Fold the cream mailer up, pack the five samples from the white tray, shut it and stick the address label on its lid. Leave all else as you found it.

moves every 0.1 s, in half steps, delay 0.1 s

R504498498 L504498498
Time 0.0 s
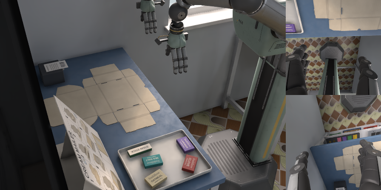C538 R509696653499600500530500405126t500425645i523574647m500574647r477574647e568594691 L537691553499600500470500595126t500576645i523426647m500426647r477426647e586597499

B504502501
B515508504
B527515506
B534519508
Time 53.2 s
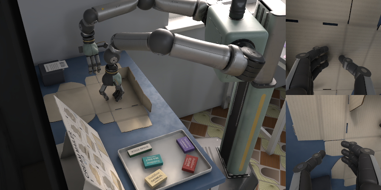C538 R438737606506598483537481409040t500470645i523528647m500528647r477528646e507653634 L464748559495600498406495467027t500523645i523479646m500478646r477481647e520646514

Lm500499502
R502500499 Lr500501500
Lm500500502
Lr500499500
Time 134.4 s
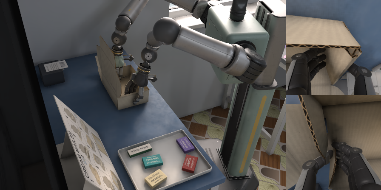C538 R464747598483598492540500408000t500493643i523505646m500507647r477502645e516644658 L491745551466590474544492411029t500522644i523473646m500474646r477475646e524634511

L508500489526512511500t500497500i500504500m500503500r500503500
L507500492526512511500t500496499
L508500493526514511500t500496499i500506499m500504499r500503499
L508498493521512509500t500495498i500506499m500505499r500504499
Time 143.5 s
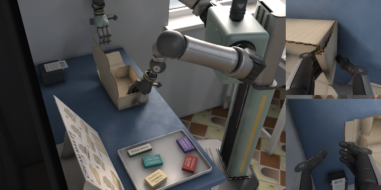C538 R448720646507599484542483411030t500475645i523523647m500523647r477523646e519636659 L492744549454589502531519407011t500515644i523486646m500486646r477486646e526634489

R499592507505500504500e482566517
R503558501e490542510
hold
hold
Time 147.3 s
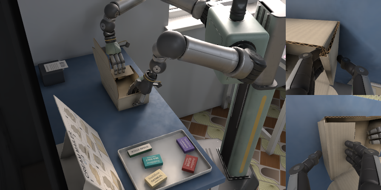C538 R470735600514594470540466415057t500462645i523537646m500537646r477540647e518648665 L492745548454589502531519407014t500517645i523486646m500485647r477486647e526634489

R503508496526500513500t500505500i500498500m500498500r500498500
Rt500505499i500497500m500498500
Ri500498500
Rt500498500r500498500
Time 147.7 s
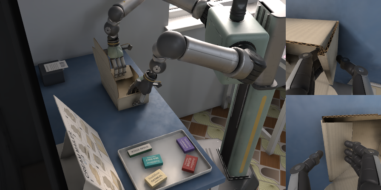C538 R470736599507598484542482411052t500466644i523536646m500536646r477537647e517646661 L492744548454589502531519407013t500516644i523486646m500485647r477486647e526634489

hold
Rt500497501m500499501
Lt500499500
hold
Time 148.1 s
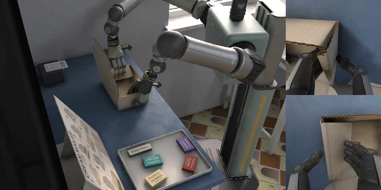C538 R470736599507598484542482411053t500464645i523535646m500535647r477535647e517646661 L492744549454589502531519407012t500515644i523486646m500485647r477486647e526634489

R504502500505502504500t500504500i500500501m500501500r500496500
R507506501510502515500t500505500i500501500r500495500
R509508500513502520500t500505500r500495500
R509510500512502523500t500502500i500498500m500498500r500499500
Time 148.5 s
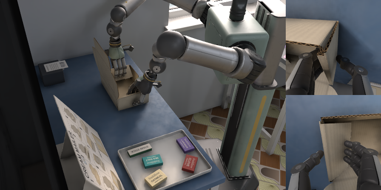C538 R470737599498599489542491410051t500467645i523536646m500536647r477532647e517645662 L492744549454589502531519407012t500515645i523486646m500485647r477486647e526634489

R509510500513502525500t500504499i500496500m500496500r500498500 Lt500504501i500496501m500497500r500496500
R509508500515504524500r500499499 Lt500509501i500493501m500493500r500493500
R507508501510504522500i500497500 L511482499t500513501i500490501m500490500r500490500e507482501
R504512503503502523500 L528452496t500510500i500492500
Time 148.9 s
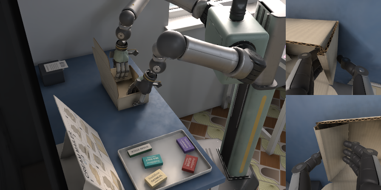C538 R471740599481598498540506408045t500469644i523533646m500532647r477530646e517645662 L492743548454589502531519407024t500522645i523480647m500480647r477480647e527633489

R505514504497500524500t500505499i500496500m500497499r500498500 L539428497t500505500
R503514505495500523500 L542422498
R503512505495502521500r500497500 L514436513503500496500t500494500i500506500m500505500r500505500
R500512504498502517500t500503500i500496500m500497500r500497500 L467458541506500490500t500490500i500510500m500509500r500509500e506488503
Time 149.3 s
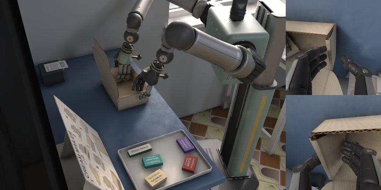C538 R471742600465593496537510408039t500473644i523531646m500530646r477529646e519647667 L499728549454589503531520407032t500526645i523476647m500476647r477476647e533622486

R498512505499500514500 L435474560509500484500t500487500i500512500m500512500r500512500e490506519
R498512505498500513500t500503500i500497500r500498500 L426480565511500483500t500495498i500502499m500503499r500503499e482518526
R501508506492498507500t500503500i500497500m500498500r500498500 L426478565512500484500t500485494i500507497m500508497r500508497e481522531
R501504506482492496500t500504500i500497500m500498500r500498500 L429476566513502486500t500497500i500503500m500503500r500503500e478522539
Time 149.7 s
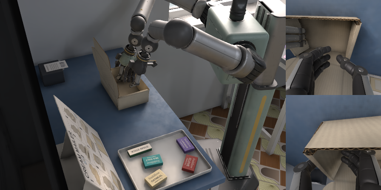C538 R470744602457590493536510407035t500475644i523529646m500527646r477526646e521650671 L484723563466593510534523409012t500515644i523485646m500485646r477485646e531625492

R502500508476488490500i500496500m500497500r500497500 L433482566513502486500t500496499i500502500m500502500r500502500e477524549
R500500509475488488500t500505499i500495499m500497500r500497500 L435494572510500485500t500489495i500506498m500506498r500506498
R499500507475486488500t500505499i500493499m500496500r500496500 L443508575510500485500t500501501i500500501m500501500r500501500
R499500507474486489500t500506499i500493499m500496500 L447516579513500486500t500497500i500502500m500502500r500502500
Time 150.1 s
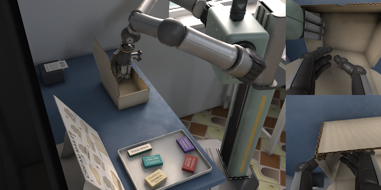C538 R470745603466590474545491411029t500478644i523528646m500525646r477523646e529655683 L470722579477596518537525410000t500507641i523490645m500490645r477490645e525631505

R500498504480490493500t500507498i500492498m500495499r500496499 L454524578513500486500t500492497i500505499m500505499r500505499
Rt500507498i500492499m500495499r500496499 L457528580513500486500t500504502i500499501m500498501r500498501
R501498497497498499500t500508498i500492499m500494499r500496499 L468522563510500490500i500499501m500498501r500498501
Rt500508498i500493499r500496500 L486508528m500498501
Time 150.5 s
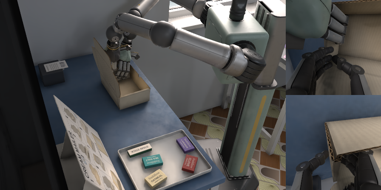C538 R470745604471589464548481414021t500482643i523523646m500521646r477519645e533657687 L461728596488596526539529413001t500508643i523490646m500489646r477490646e522643523

Rt500508498i500493499m500494499r500496500
Rt500509497i500493498m500494498r500495499 Li500499500
Rt500510497i500492498m500493498r500494498
Rt500511496i500491498m500493498
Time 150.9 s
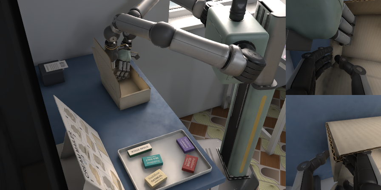C538 R470745604471589464548481414018t500483643i523521646m500519646r477517646e533657687 L460728596488596527539529413006t500512644i523489646m500489646r477489646e522643523

Rt500512496r500494498
R500498500t500513495i500491497m500492498r500493498
Rt500514495i500491497
Ri500490497m500491498r500492498
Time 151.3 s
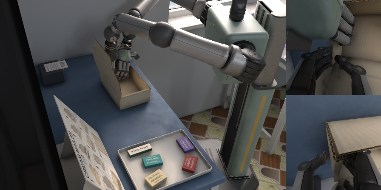C538 R470745604471589464548481414017t500484643i523520646m500518646r477517645e533657687 L460728596488596527539529413006t500512644i523489646m500489646r477489646e522643523

Rt500515494i500490497m500491497
Rt500516493i500489497m500490497r500491497
hold
Rt500517493i500489497m500490497r500490497
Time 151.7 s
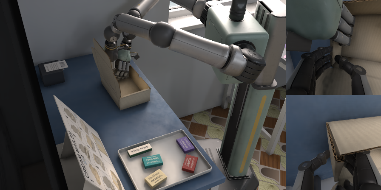C538 R470745604471589464548481414014t500485643i523518646m500517646r477516645e533657687 L460728596488596527540529413006t500512644i523489646m500489646r477489646e522643523

Rt500518492m500490497r500490497
Rt500519492i500490497m500490497r500490497
Rt500519491i500490497m500490497r500489497
Rt500520490i500489496m500489496r500488496
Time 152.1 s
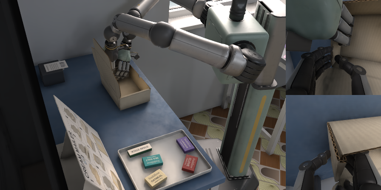C538 R470745604471589464548481414010t500487643i523516646m500515645r477514645e533657687 L460728596488596527540529413006t500512644i523489646m500489646r477489646e522643523

hold
Rt500521489i500489496m500489496r500488495
hold
Rt500521489i500491497m500490497r500487495
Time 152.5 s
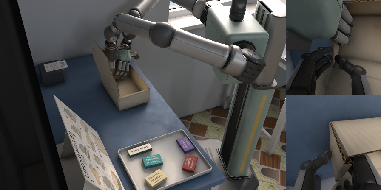C538 R470745604471589464548481414004t500491642i523512644m500512644r477512645e533657687 L460728596488596527540529413006t500512644i523489646m500489646r477489646e522643523

Ri500491497m500489496r500486495
hold
Rt500521488i500489496m500487495r500485494
L503500496
L503504494500502500500
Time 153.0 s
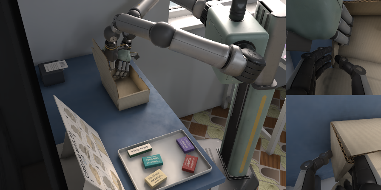C538 R470745604471589464548481414003t500491642i523512645m500512645r477512645e533657687 L460728596488596527540529413006t500512644i523489646m500489646r477489646e522643523

L505508493
L505510493
L505510493
L503508496
